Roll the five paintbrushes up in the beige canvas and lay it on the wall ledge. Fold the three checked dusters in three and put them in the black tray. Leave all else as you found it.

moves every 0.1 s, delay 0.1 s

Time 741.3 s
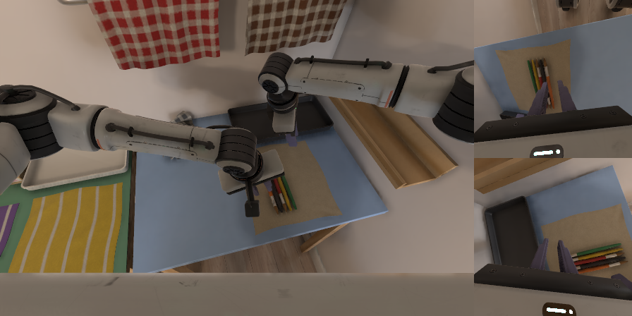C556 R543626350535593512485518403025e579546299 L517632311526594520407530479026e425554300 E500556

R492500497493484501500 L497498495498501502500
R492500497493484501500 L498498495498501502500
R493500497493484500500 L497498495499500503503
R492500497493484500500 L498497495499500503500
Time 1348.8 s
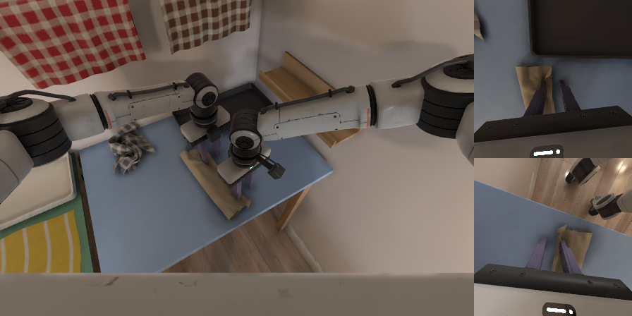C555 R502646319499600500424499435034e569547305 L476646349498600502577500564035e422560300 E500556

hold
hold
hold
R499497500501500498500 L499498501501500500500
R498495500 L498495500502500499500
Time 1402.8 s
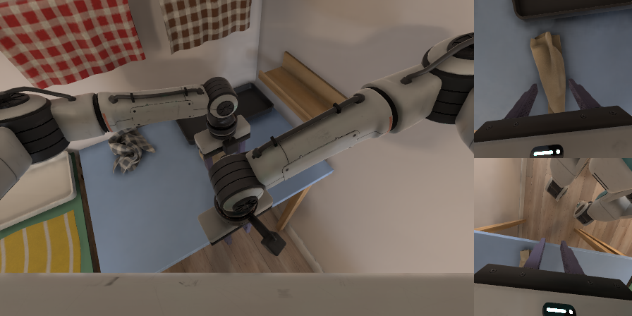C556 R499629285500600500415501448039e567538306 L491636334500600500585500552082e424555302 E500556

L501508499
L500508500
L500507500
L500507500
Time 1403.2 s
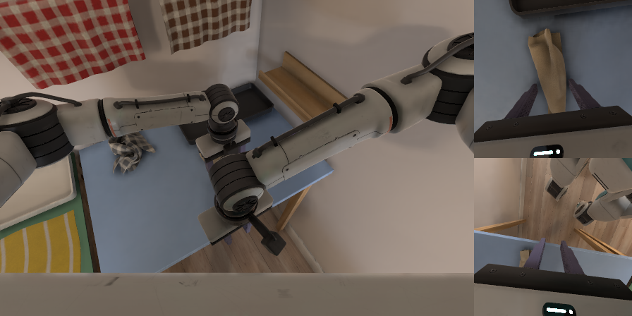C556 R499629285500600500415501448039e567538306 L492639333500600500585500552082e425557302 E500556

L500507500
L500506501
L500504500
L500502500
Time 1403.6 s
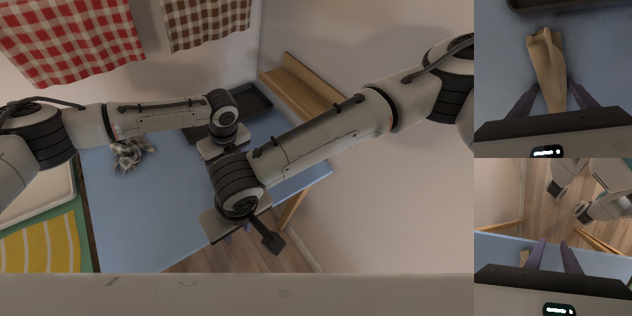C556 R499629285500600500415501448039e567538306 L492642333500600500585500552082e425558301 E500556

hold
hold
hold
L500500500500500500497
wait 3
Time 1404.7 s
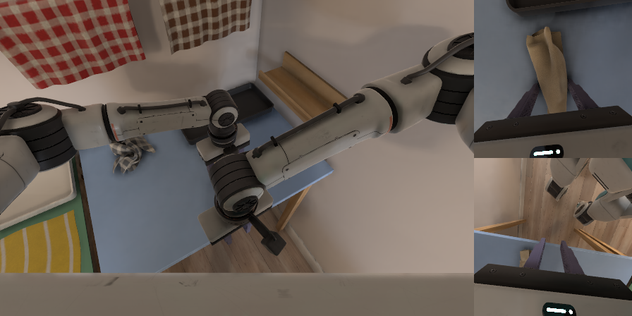C556 R499629285500600500415501448039e567538306 L491642333501600500585500552073e425559301 E500556

L500500500500500500497
hold
L500500500500500500497
hold
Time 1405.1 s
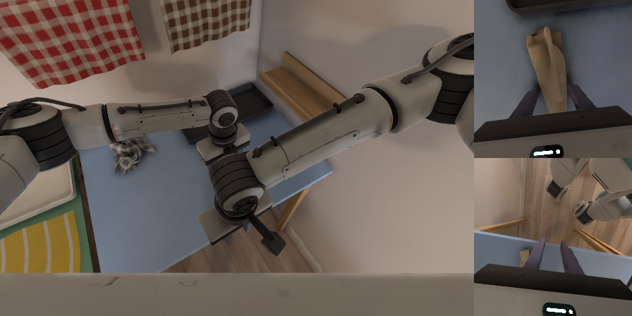C556 R499629285500600500415501448039e567538306 L492642333501600500585500552067e425559301 E500556

hold
L500500500500500500497
hold
hold
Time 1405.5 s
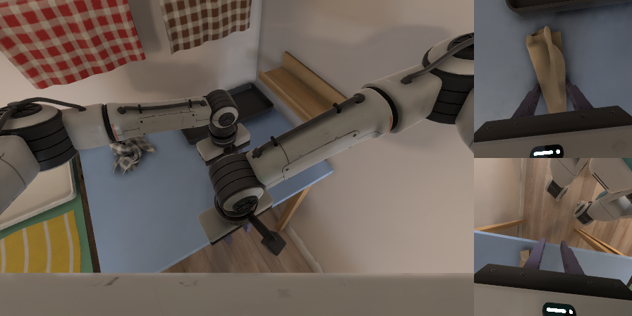C556 R499629285500600500415501448039e567538306 L492642333500600500585500552064e425559301 E500556

L500500500500500500497
hold
L500500500500500500497
hold
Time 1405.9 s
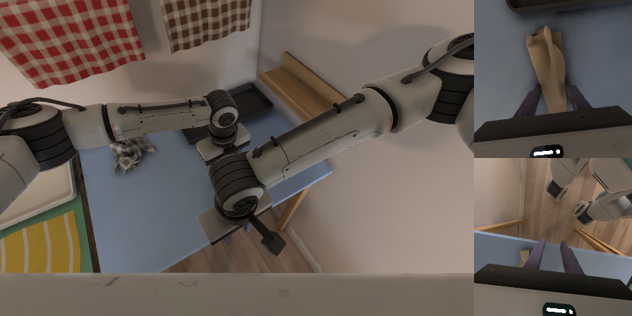C556 R499629285500600500415501448039e567538306 L492642333500600500585500552058e425559301 E500556

L500500500500500500497
hold
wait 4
L500500500500500500497
hold
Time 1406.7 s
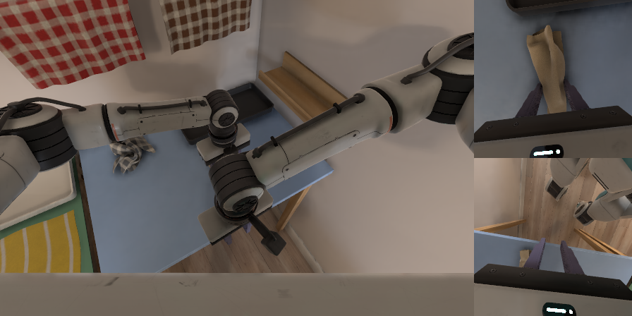C556 R499629285500600500415501448039e567538306 L492642333500600500585500552055e425559301 E500556

hold
L500500500500500500497
hold
L500500500500500500497
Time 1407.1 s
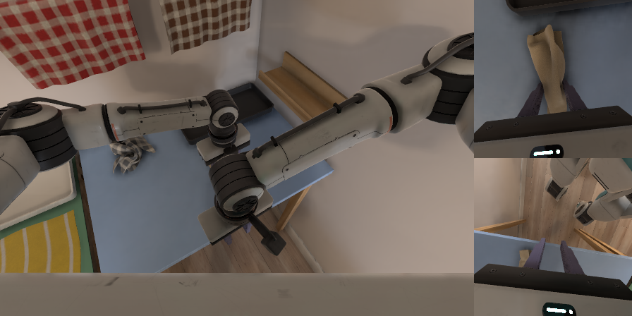C556 R499629285500600500415501448039e567538306 L492642333500600500585500552050e425559301 E500556

hold
hold
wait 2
L500500500500500500497
hold
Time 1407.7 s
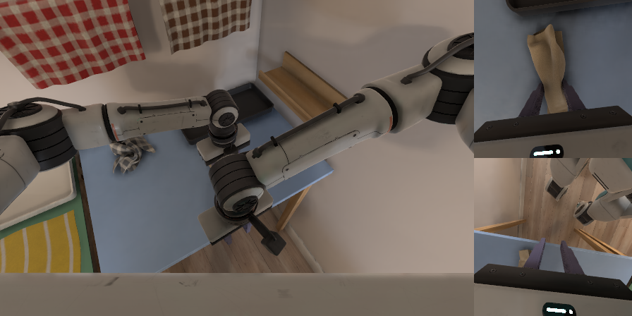C556 R499629285500600500415501448039e567538306 L492642333500600500585500552047e425559301 E500556

L500500500500500500497
hold
hold
hold
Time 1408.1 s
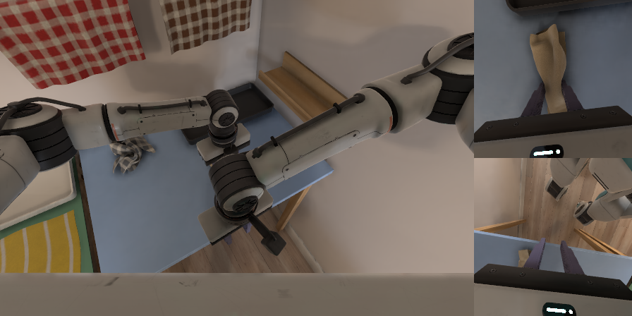C556 R499629285500600500415501448039e567538306 L492642333500600500585500552042e425559301 E500556

hold
hold
L500501500500500500497
hold
L500500500
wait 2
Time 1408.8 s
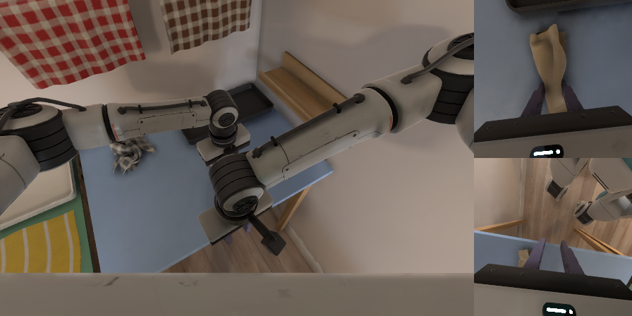C556 R499629285500600500415501448039e567538306 L492642333500600500585500552041e425559301 E500556

L500500500500500500497
hold
hold
hold
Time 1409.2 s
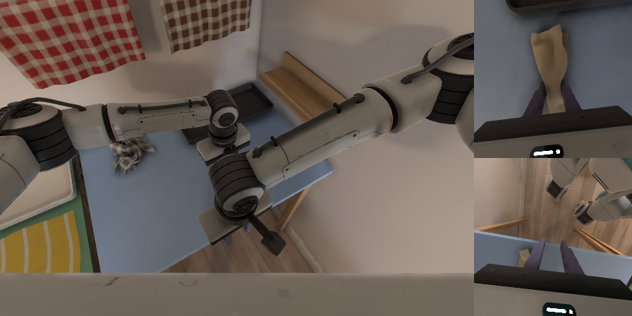C556 R499629285500600500415501448039e567538306 L492642333500600500585500552037e425559301 E500556

hold
hold
L500500500500500500497
hold
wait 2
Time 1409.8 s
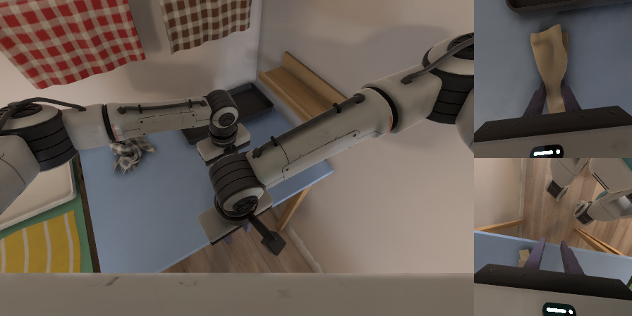C556 R499629285500600500415501448039e567538306 L492642333500600500585500552036e425559301 E500556

hold
L500500500500500500497
hold
hold
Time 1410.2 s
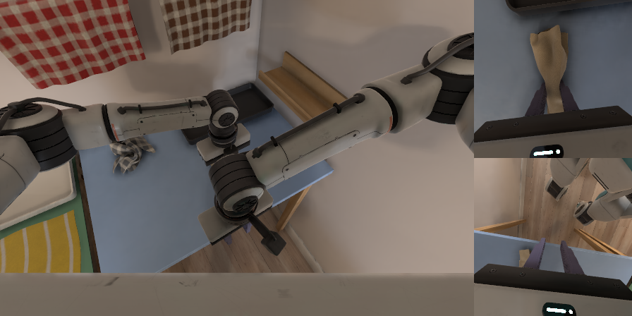C556 R499629285500600500415501448039e567538306 L492642333501600500585500552031e425559301 E500556

hold
hold
hold
hold
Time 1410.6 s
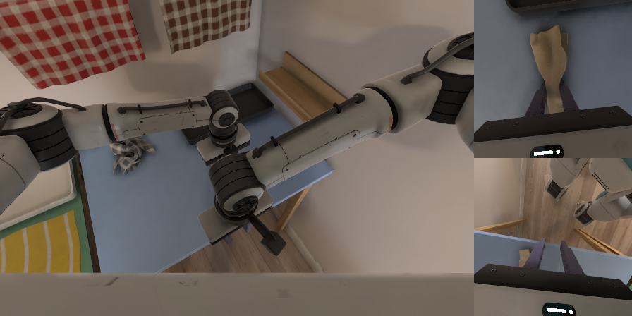C556 R499629285500600500415501448039e567538306 L492642333501600500585500552031e425559301 E500556

hold
L500500500500500500497
hold
hold
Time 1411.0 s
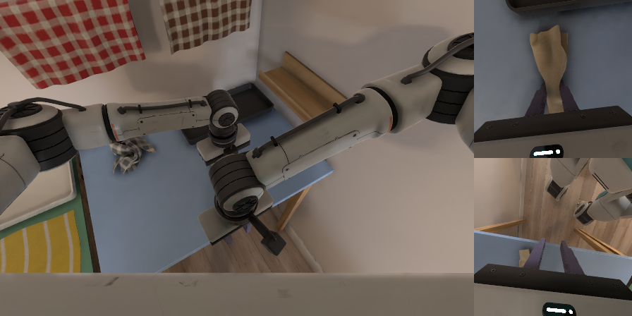C556 R499629285500600500415501448039e567538306 L492642333501600500585500552031e425559301 E500556

hold
hold
hold
hold
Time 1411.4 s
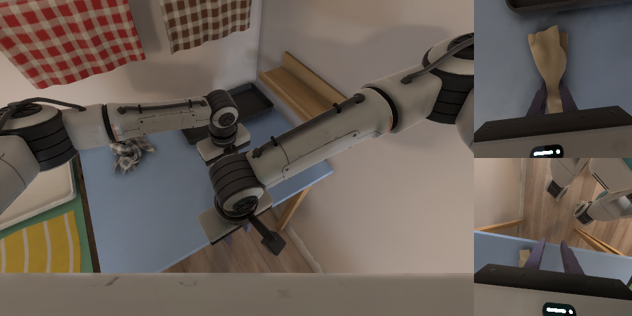C556 R499629285500600500415501448039e567538306 L492642333501600500585499552029e425559301 E500556

hold
L500500500500500500497
hold
hold
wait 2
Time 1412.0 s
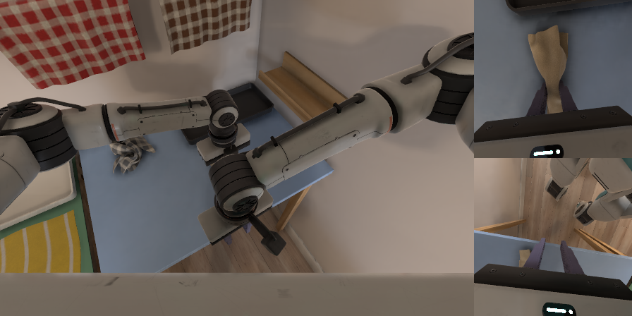C556 R499629285500600500415501448039e567538306 L492642333501600500585499552026e425559301 E500556

L500500500500500500497
hold
hold
hold
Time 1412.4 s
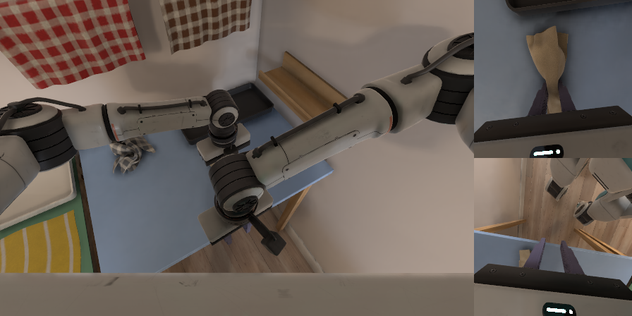C556 R499629285500600500415501448039e567538306 L492642333501600500585499552024e425559301 E500556

hold
hold
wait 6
L500499500
L500497500
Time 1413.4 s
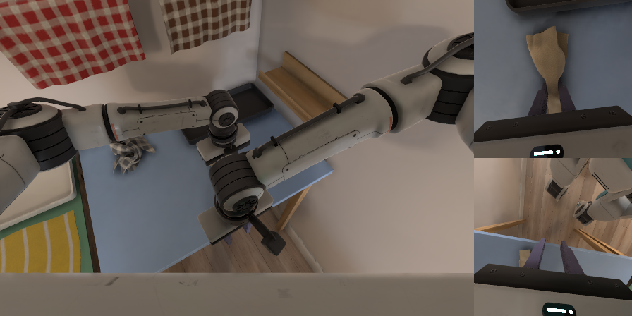C556 R499629285500600500415501448039e567538306 L492642333501600500585499552024e425559301 E500556

L500496500
L500495500
L500495500
L500495501
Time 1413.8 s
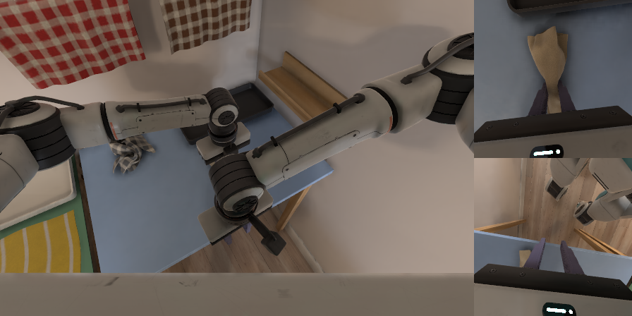C556 R499629285500600500415501448039e567538306 L492641333501600500585500552024e425558301 E500556

L500495501
L500496500
hold
hold
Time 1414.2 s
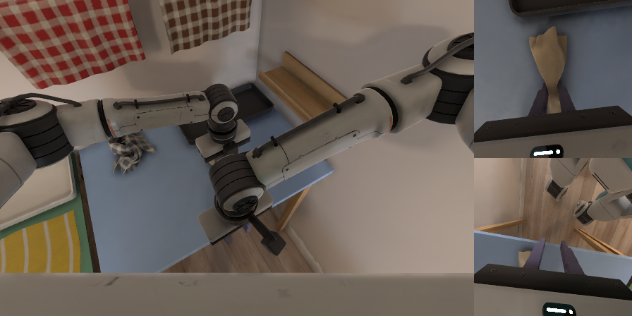C556 R499629285500600500415501448039e567538306 L492639333501600500585499552023e424557301 E500556

hold
hold
hold
hold
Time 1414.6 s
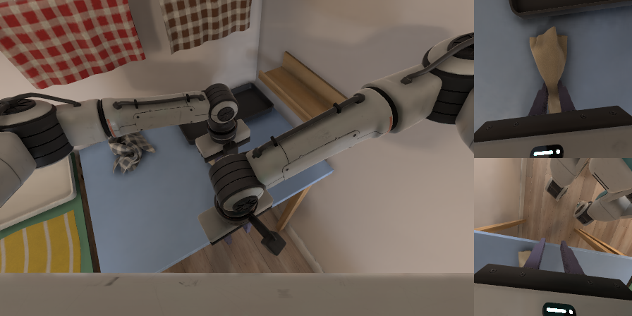C556 R499629285500600500415501448039e567538306 L492639333501600500585499552023e424557301 E500556

hold
hold
hold
hold
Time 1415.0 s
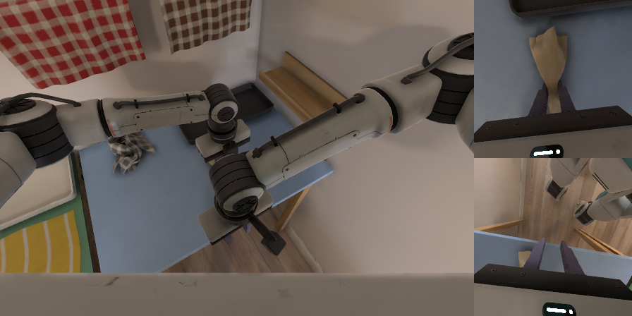C556 R499629285500600500415501448039e567538306 L492639333501600500585499552023e424557301 E500556

hold
hold
hold
hold
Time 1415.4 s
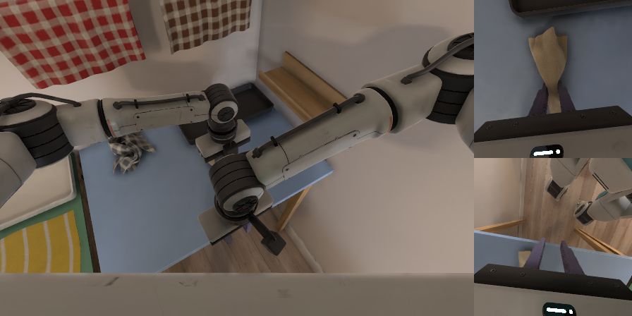C556 R499629285500600500415501448039e567538306 L492639333501600500585499552023e424557301 E500556

hold
hold
hold
hold
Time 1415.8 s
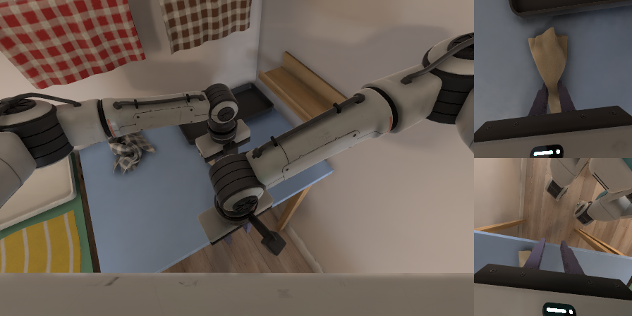C556 R499629285500600500415501448039e567538306 L492639333501600500585499552023e424557301 E500556

hold
hold
hold
hold
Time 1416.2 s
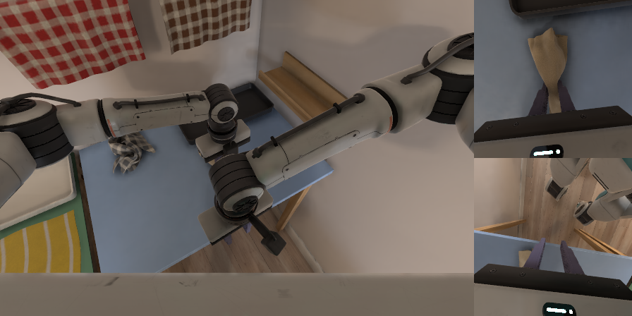C556 R499629285500600500415501448039e567538306 L492639333501600500585499552023e424557301 E500556

hold
hold
hold
hold
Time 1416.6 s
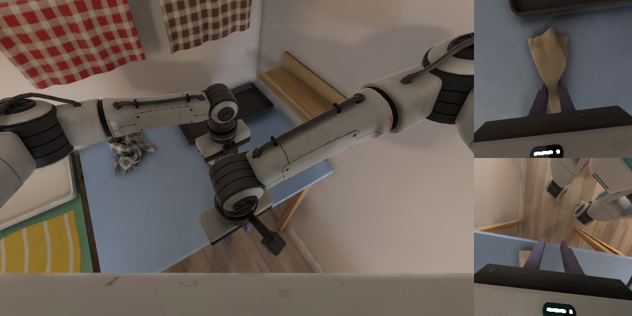C556 R499629285500600500415501448039e567538306 L492639333501600500585499552023e424557301 E500556

hold
hold
hold
hold
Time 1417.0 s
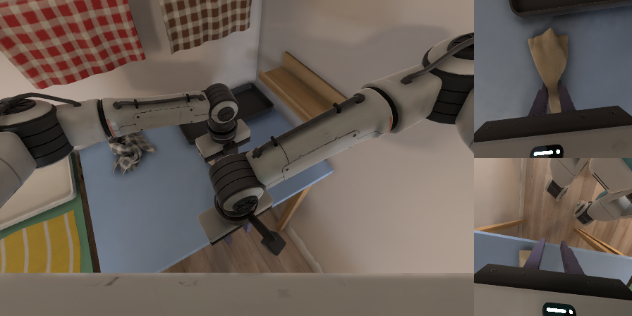C556 R499629285500600500415501448039e567538306 L492639333501600500585499552023e424557301 E500556

hold
hold
hold
hold
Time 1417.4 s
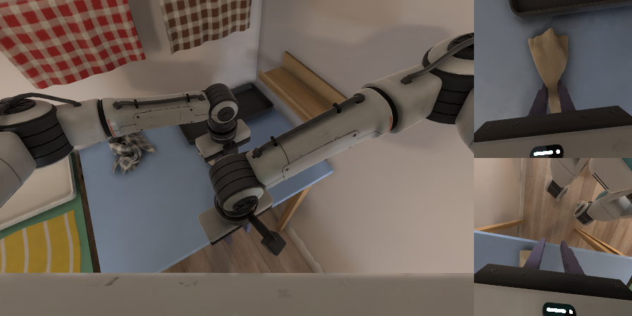C556 R499629285500600500415501448039e567538306 L492639333501600500585499552023e424557301 E500556

hold
hold
hold
hold
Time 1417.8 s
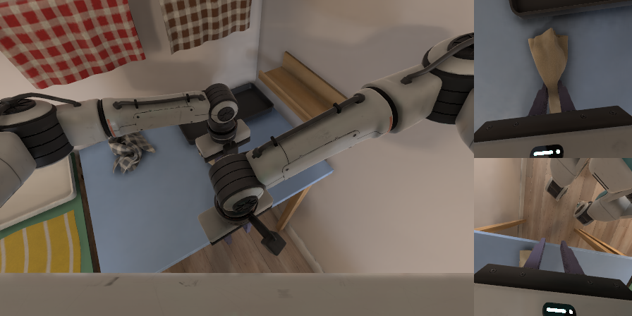C556 R499629285500600500415501448039e567538306 L492639333501600500585499552023e424557301 E500556

hold
hold
hold
hold
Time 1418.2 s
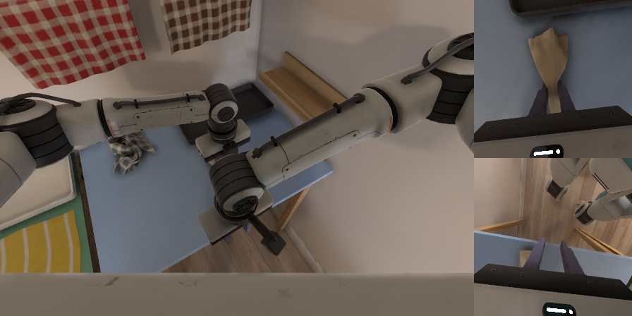C556 R499629285500600500415501448039e567538306 L492639333501600500585499552023e424557301 E500556

hold
hold
hold
hold
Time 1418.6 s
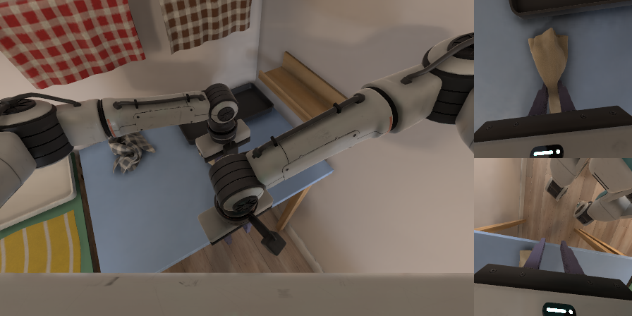C556 R499629285500600500415501448039e567538306 L492639333501600500585499552023e424557301 E500556

hold
hold
hold
hold
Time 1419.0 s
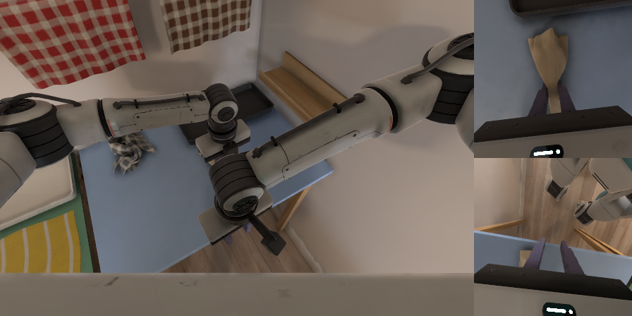C556 R499629285500600500415501448039e567538306 L492639333501600500585499552023e424557301 E500556

hold
hold
L500500500500500500509
hold
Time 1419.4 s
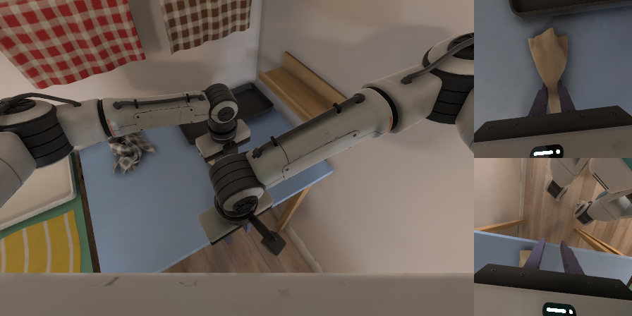C556 R499629285500600500415501448039e567538306 L492639333501600500585499552023e424557301 E500556

hold
hold
L500500500500500500508
L500499500
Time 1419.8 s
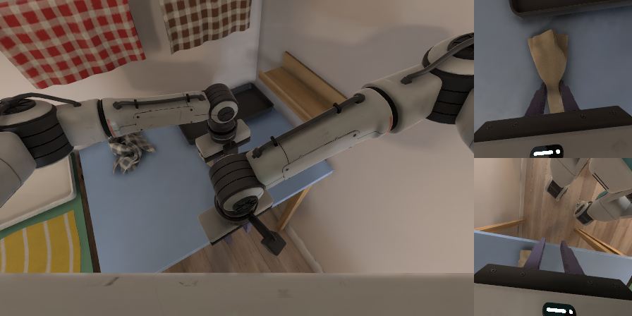C556 R499629285500600500415501448039e567538306 L492639333501600500585499552032e424557301 E500556

L500498500500500500506
L500496500
L500494500500500500507
L500492500
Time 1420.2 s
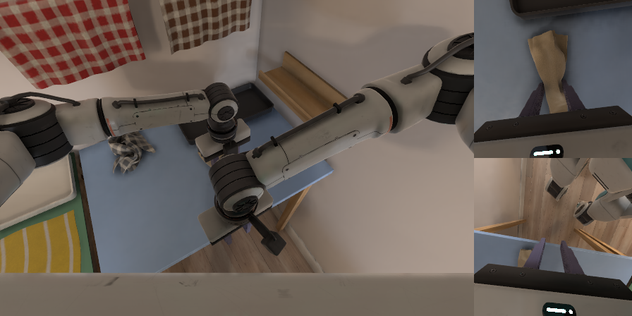C556 R499629285500600500415501448039e567538306 L492638333501600500585499552046e424557302 E500556

L500492500500500500507
R500499502 L499492502
R501499505500500500504 L498492504500500501500e500493502
R502499509 L496492507e501491503
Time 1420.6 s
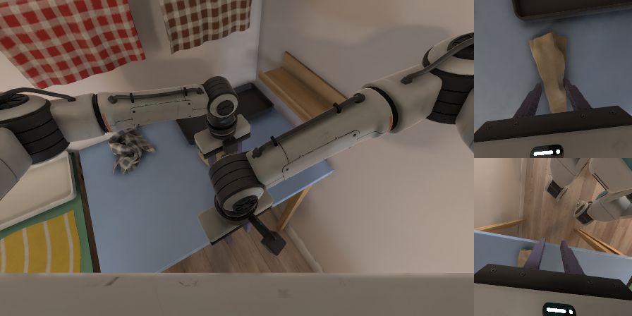C556 R499629285500600500415501448039e567538306 L491634334501600500586499552060e424555302 E500556

R503499513500500500507 L494493510501500501500
R503498517 L492494512502500501500
R503498519499500501503 L491493514502500502500
R503498519 L491493515
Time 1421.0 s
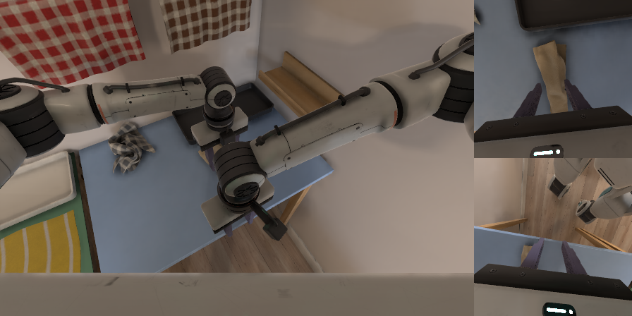C556 R500629290501600500415501448046e569537306 L489631338499600502586500552060e423552303 E500556

R503499519500500500503 L493495513501500501500
R502499519501499499500e500496500 L493497511502500501500
R502500518e498496500 L493498510
R501500518501500498500 L494499510
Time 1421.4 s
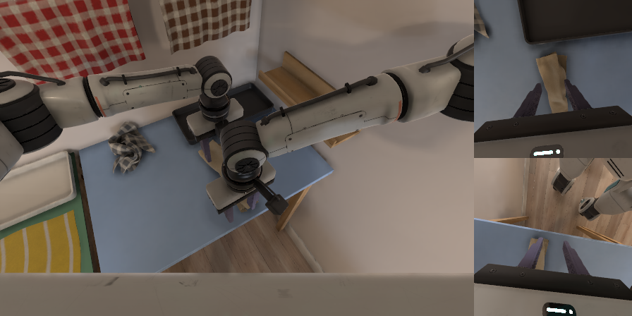C556 R501628299500600500415500447052e572536305 L485629344497600504586501552060e423550303 E500556

R501501518501500498505 L495500509501500501500
R500501518501500499500 L495500508
R500500518501500499500 L494500508
R500500516502500499500 L495500507
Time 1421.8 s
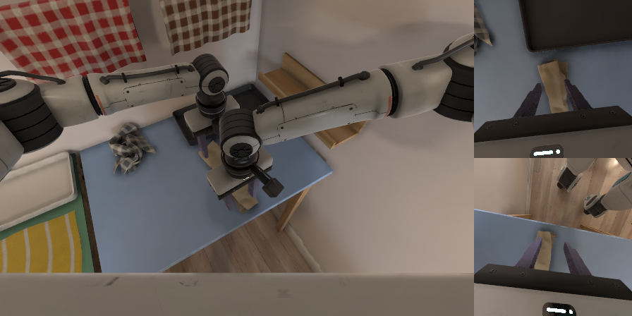C555 R500632306502600501416503446057e569540305 L481633347496600505585501553060e422553301 E500556

R500500514 L496500506
R501500510501500499500 L497500505
R500501506500500499503 L499500503
hold
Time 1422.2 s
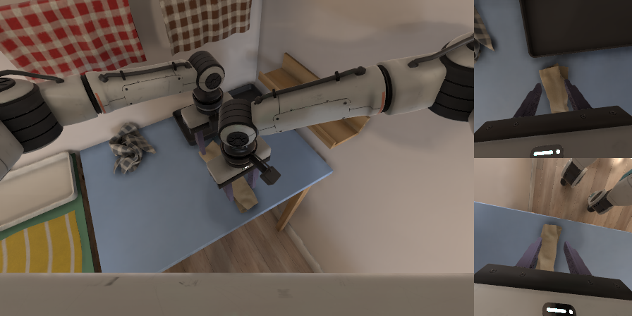C555 R500632312504600502416505446057e568540306 L479633349496600505585501553060e422553301 E500556

hold
hold
hold
hold
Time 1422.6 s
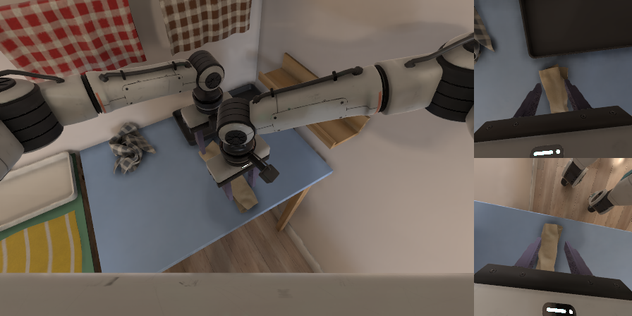C555 R500633313504600502416505446060e568540306 L479633350496600505585501553060e422553301 E500556

R500499497 L500500499500499500500
R501499492500500500495 L500499498500497500500
R501500485 L501499497500495500500
R501500478500501501491 L502499495500492500504
R501500473 L503499493500490499500
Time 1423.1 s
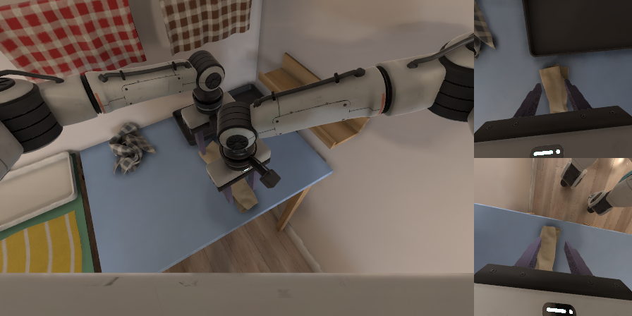C555 R500632309504600503416505446060e568540306 L479632349496600505582501557060e422553301 E500556

R501500470499500501496 L503499493500489499506
R501500468 L502500493499489499500
R501500468499500501496 L503500493499489499500
R500499468 L503499493500488500500
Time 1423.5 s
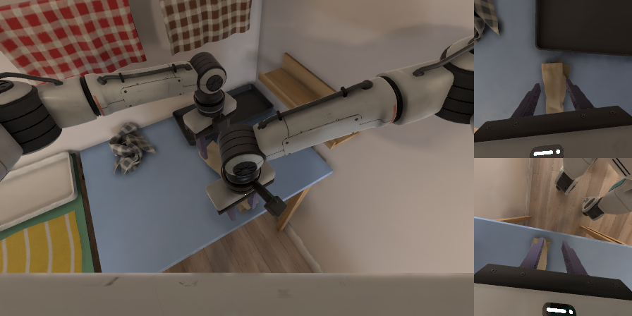C555 R501632296503600502416503446047e570541305 L480632346496600504572500569066e421554301 E500556

R501499469499500501496 L502499492500488500504
R501500471499500501500e497502501 L503499492499488499500
R500500476499500501500e496502501 L503499493499488499500
R500499483e498501501 L503500494500487499500
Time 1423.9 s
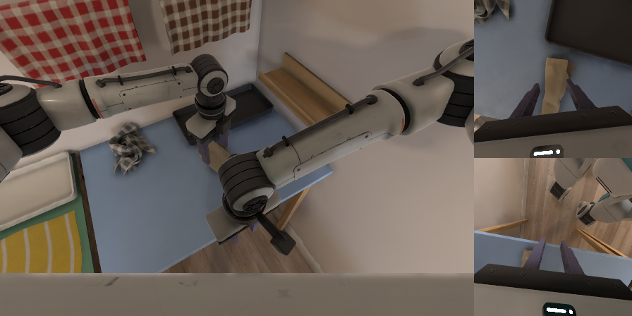C555 R501632283501600501416501446039e568542306 L481632342497600503558500581070e420555301 E500556

R500499489e499500501 L502500495500486500500
R500501495499500500500e499501500 L502502495499485500500
L503502495500484499503
L503502495500484499500
